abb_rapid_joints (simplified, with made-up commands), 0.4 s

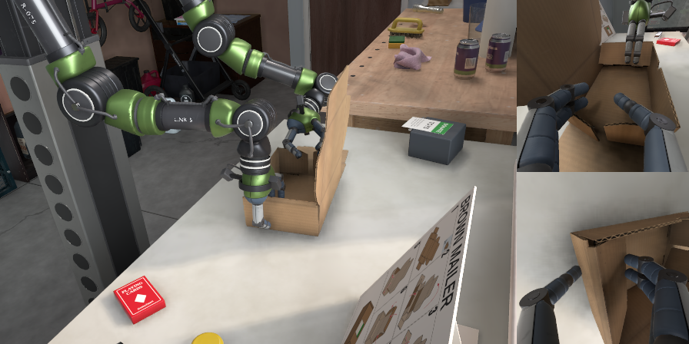R joints -10 12 78 -12 -91 -82, 528 -103 43, -1 46 -89, -3 88 46, 60, tips 0 -39 145, 12 38 147, -12 39 146. L joints 14 18 50 56 -109 -31, 543 111 82, 38 -87 -32, -92 -33 -20, 36, tips 0 25 145, 12 -28 147, -12 -29 146. Torso joints 735. Base. Camera 882 -861 607, -39 78 -49, 91 40 -8
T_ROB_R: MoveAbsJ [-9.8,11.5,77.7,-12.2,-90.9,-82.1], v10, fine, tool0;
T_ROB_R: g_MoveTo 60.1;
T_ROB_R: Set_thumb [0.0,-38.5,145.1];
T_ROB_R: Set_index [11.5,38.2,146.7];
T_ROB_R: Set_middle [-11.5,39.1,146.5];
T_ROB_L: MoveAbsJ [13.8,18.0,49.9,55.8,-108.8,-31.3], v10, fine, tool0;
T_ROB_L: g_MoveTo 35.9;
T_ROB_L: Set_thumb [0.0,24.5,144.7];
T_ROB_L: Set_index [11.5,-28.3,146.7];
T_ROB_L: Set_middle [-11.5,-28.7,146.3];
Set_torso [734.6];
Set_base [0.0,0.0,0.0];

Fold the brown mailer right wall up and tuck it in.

T_ROB_R: MoveAbsJ [-14.4,13.0,75.2,-21.1,-92.4,-78.2], v100, fine, tool0;
T_ROB_R: g_MoveTo 41.7;
T_ROB_R: Set_thumb [0.0,-30.8,145.0];
T_ROB_R: Set_index [11.5,34.0,146.7];
T_ROB_R: Set_middle [-11.5,34.9,146.4];
T_ROB_L: MoveAbsJ [13.9,17.8,48.8,55.8,-108.2,-32.6], v20, fine, tool0;
T_ROB_L: g_MoveTo 41.6;
T_ROB_L: Set_thumb [0.0,29.3,145.4];
T_ROB_L: Set_index [11.5,-28.8,146.8];
T_ROB_L: Set_middle [-11.5,-28.9,146.1];
Set_base [0.1,0.0,0.0];
